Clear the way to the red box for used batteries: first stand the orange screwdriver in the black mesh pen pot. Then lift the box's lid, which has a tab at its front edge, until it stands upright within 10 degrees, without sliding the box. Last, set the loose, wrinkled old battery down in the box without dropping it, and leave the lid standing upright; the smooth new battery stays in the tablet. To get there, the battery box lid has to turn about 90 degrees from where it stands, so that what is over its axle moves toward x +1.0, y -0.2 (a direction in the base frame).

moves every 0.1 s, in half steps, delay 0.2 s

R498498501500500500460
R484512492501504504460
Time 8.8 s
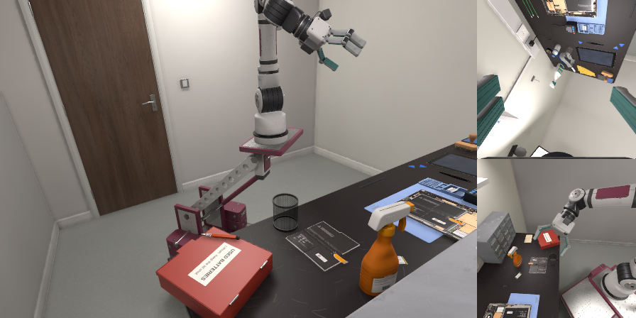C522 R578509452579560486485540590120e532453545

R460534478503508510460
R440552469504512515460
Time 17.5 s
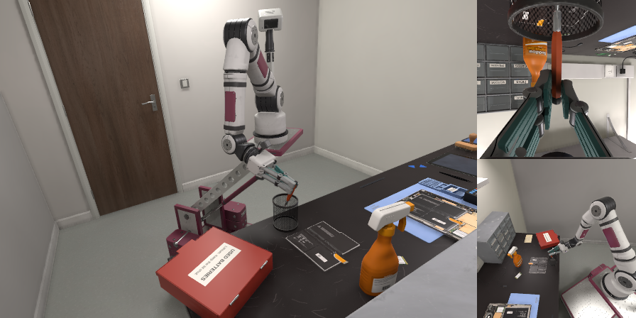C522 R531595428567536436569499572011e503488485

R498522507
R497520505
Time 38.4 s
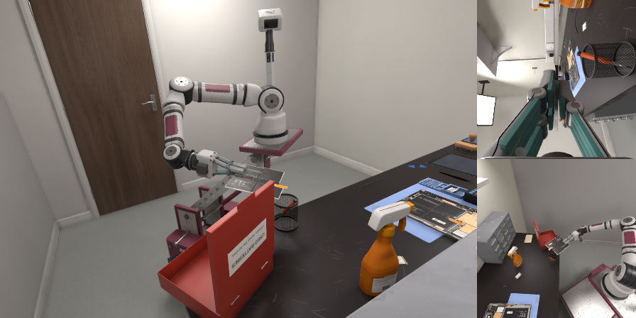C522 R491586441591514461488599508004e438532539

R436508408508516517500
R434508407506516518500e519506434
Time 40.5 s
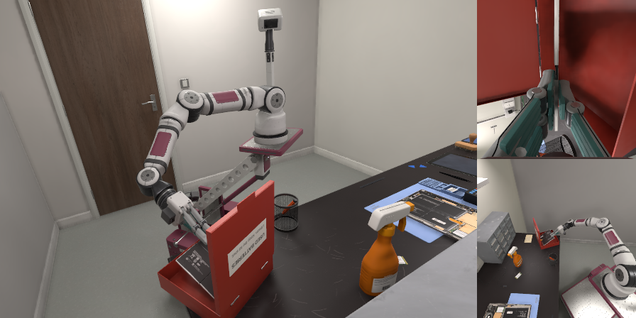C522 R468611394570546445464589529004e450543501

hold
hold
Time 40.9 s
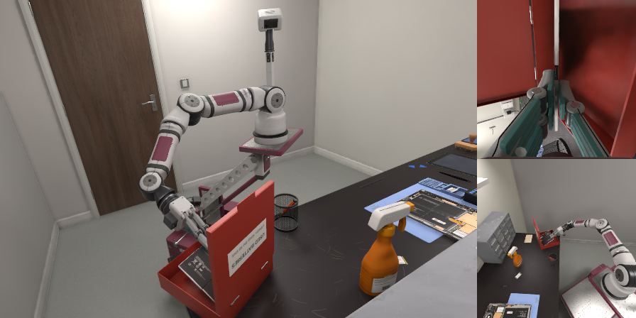C522 R469614394570546445464589528004e450545501

hold
R501496502500500500500
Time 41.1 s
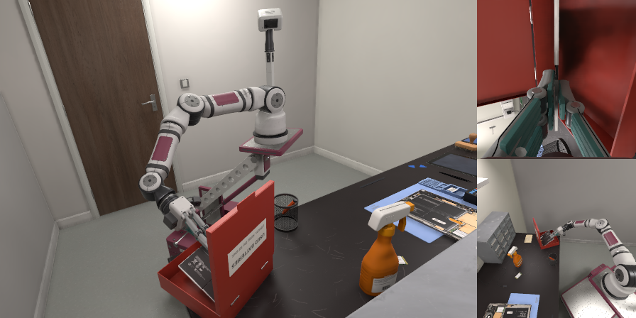C522 R469614394570546445464589528004e450545501

hold
hold
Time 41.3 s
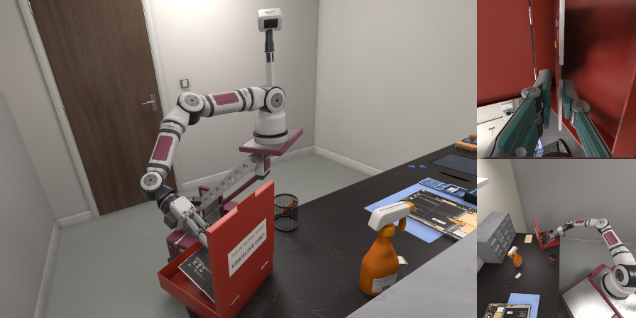C522 R469614394569546444464589529023e450545501

hold
R501500502504500505500
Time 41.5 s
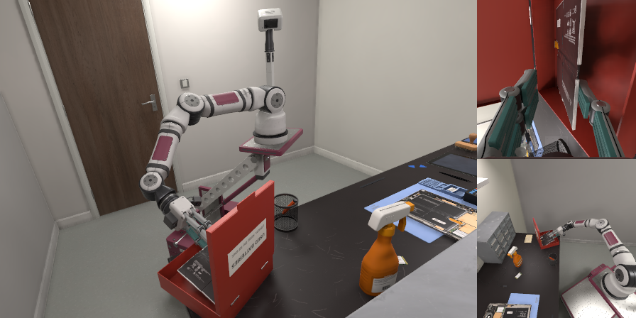C522 R469614394569546444464589529046e450545501

R501504502509500511500
R501508502515500519500
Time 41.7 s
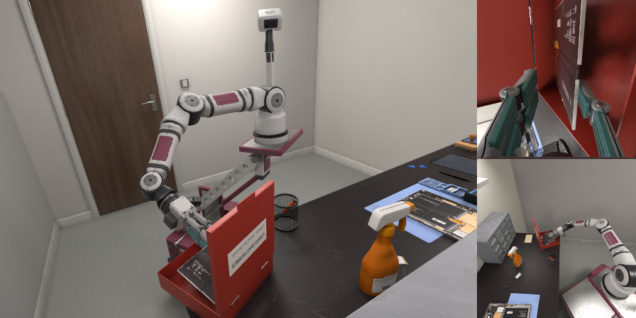C522 R469614394569546444464589529046e450545501

R503512500520500522500
R503516500521500524500
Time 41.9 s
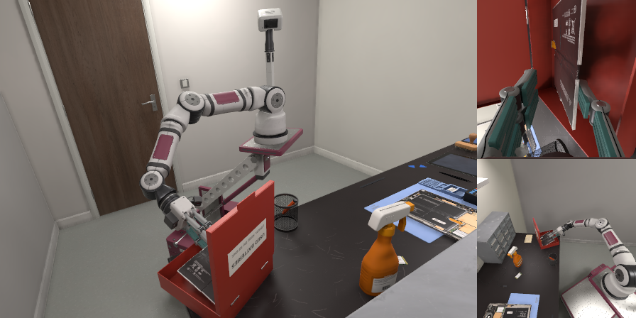C522 R469615394567550446461586532046e451543500

R503516500521500527500
R501516502522498528500
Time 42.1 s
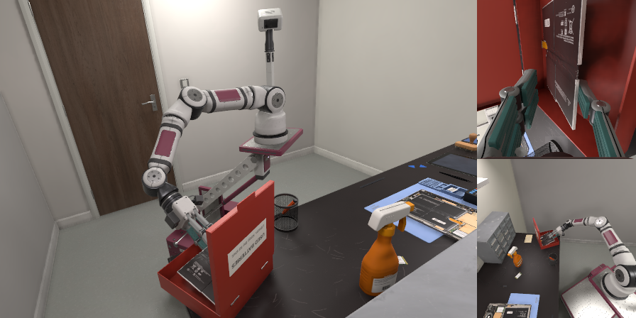C522 R469616394563560450454580538046e454538496

R500518503521498527500
R500518503521500527500
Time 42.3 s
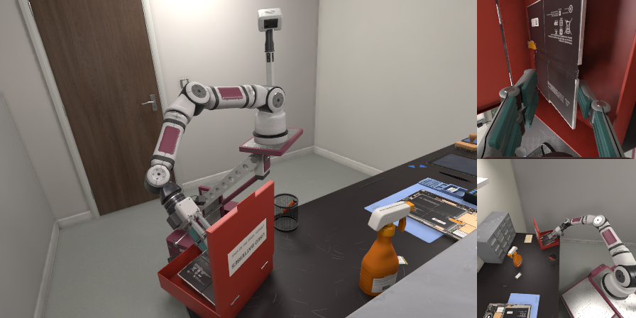C522 R469619393557569455447572544046e458533493

R499516506521500527500
R498512504521500527500
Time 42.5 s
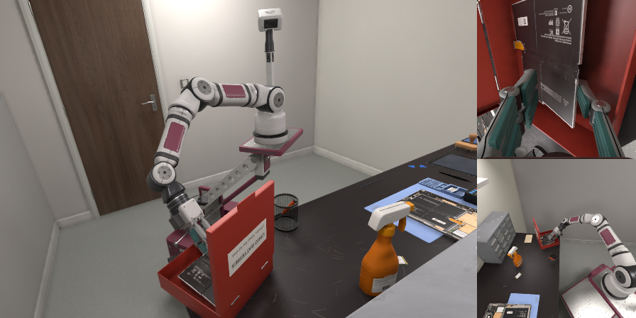C522 R469621394550578462440563549046e463530488

R498510504521500527500
R498504504517500525500
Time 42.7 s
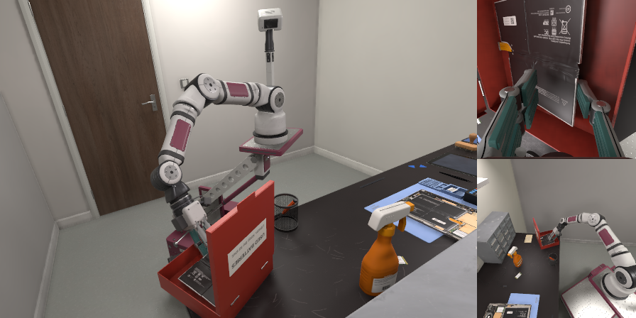C522 R469624394542585468434552554046e468527484

R495498507513500520500
R493496508510500513500
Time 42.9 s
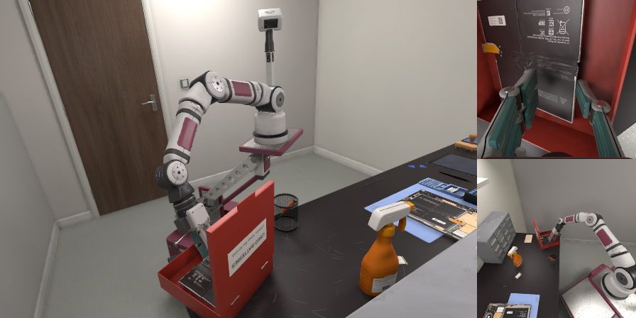C522 R468625394533591475429541558046e474525480

hold
R500498503
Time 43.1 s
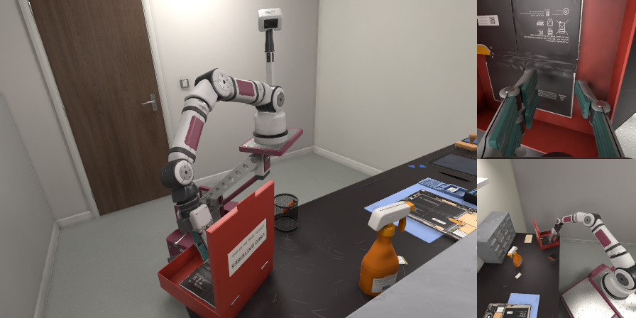C522 R468626395526594480427533560046e478523477

hold
hold
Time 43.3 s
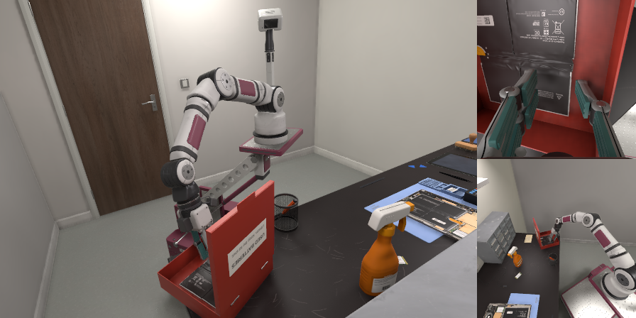C522 R467625395524595482426530560046e479523477

R495468507
R490438510
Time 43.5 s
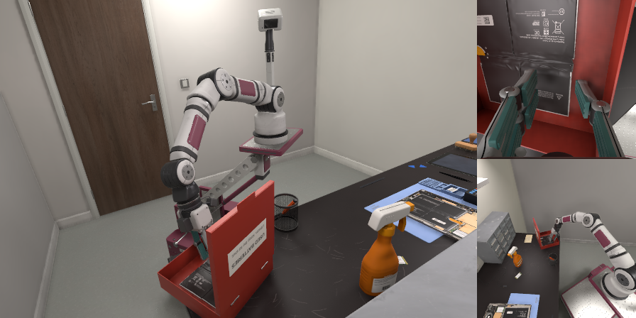C522 R467626395524595482426530560046e479523476

R483418514
R482416516e494454528
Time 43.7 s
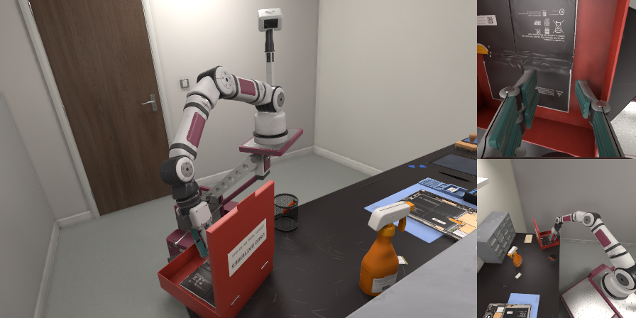C522 R467622396524595482426530560046e479521477

R478412520
R472410522
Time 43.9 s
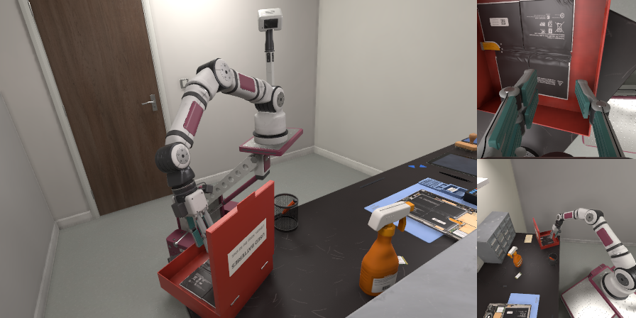C522 R465613397524595482426530560046e479516479

R473420521
R481438518
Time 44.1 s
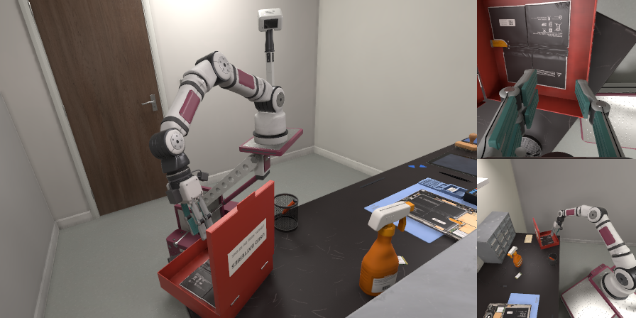C522 R462604399524595482426530560046e478510483

R490464510
hold
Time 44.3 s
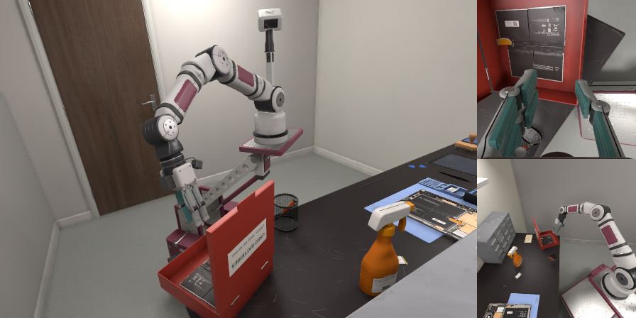C522 R459596402524595482426530560046e478506486

hold
hold
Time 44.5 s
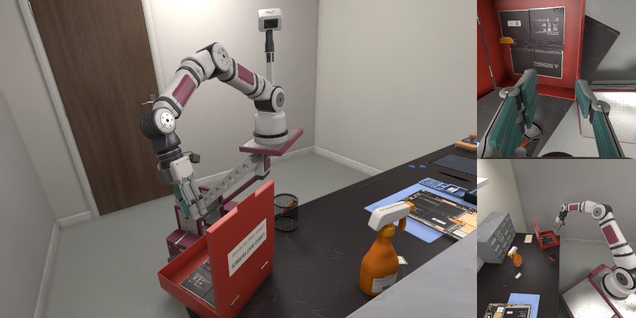C522 R458593402524595482426530560046e478504487

R501496502
hold
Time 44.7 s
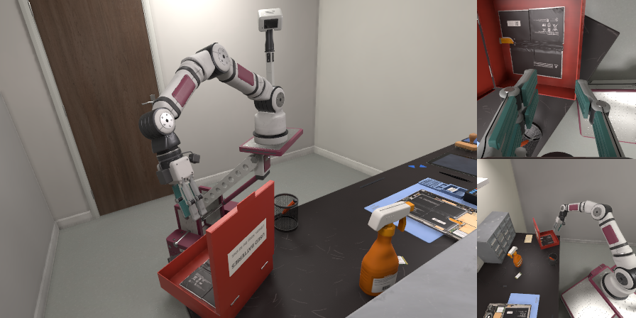C522 R458593402524595482426530560046e478504487

hold
hold
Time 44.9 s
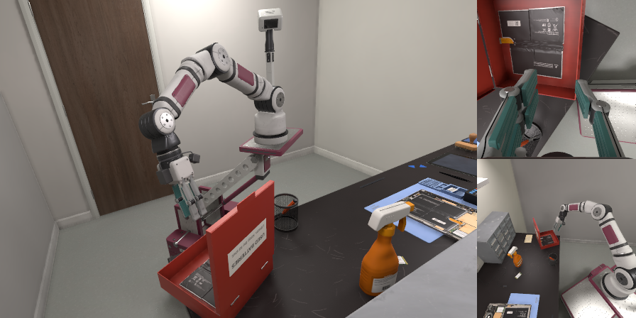C522 R458593402524595482426530560046e478504487

hold
hold
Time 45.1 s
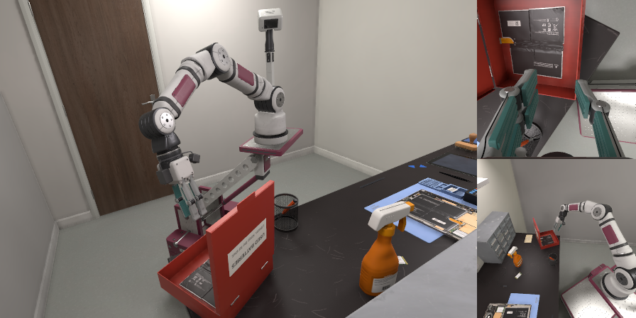C522 R458593402524595482426530560046e478504487

hold
hold
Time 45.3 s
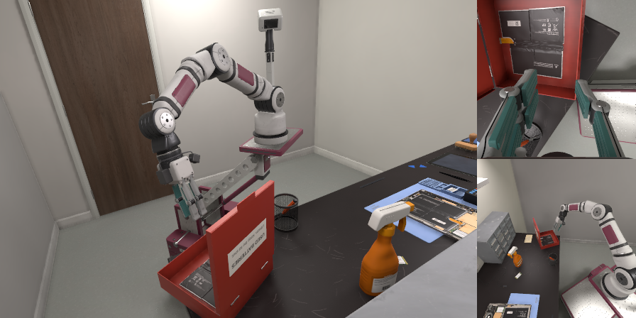C522 R458593402524595482426530560046e478504487

done
